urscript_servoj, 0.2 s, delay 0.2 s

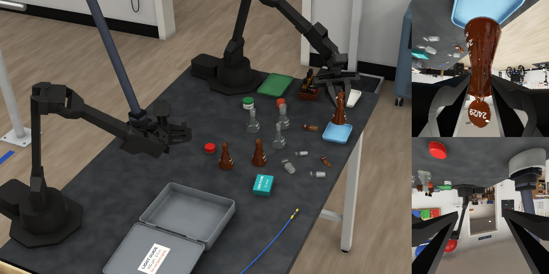R joints 45 12 118 -93 -68 51, 207 -51 158, -48 83 -27, -86 -51 -2, 66. L joints -4 16 110 82 44 -112, 561 368 121, 58 -65 -50, 74 67 -1, 24. Camera 1283 -1150 1204, -53 62 -58, 79 61 -7
servoj([0.7939, 0.2124, 2.0644, -1.6176, -1.1900, 0.8907]) # right
rq_move(0) # right
servoj([-0.0768, 0.2861, 1.9137, 1.4357, 0.7671, -1.9532]) # left
rq_move(163) # left

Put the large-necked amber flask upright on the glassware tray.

servoj([-0.0594, 0.3312, 1.9364, 1.5045, 0.7346, -2.0572]) # left
rq_move(201) # left
